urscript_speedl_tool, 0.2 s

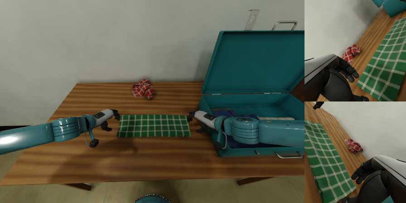R 211 474 295, -11 97 20, -48 -23 84, 46, tips 15 16 125, 21 78 126, 4 77 125. L -198 473 304, 9 97 21, -43 23 -87, 46, tips 15 -16 125, 21 -78 125, 4 -78 125. Base. Head 0 46. Camera 560, 0 72 70, 100 0 0

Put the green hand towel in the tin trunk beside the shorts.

speedl(in_tool([0.081, 0.068, 0.000, 0.15, 0.09, -0.64]), a=5) # right
rq_move(108) # right
set_thumb([0.000, 0.000, 0.000]) # right
set_index([0.000, 0.000, 0.000]) # right
set_middle([0.000, 0.000, 0.000]) # right
speedl(in_tool([0.069, -0.108, 0.009, -0.13, 0.12, 0.62]), a=5) # left
rq_move(108) # left
set_thumb([0.000, 0.000, 0.000]) # left
set_index([0.000, 0.000, 0.000]) # left
set_middle([0.000, 0.000, 0.000]) # left
set_base([0.000, 0.000, 0.00])
set_head([0.00, 0.00])
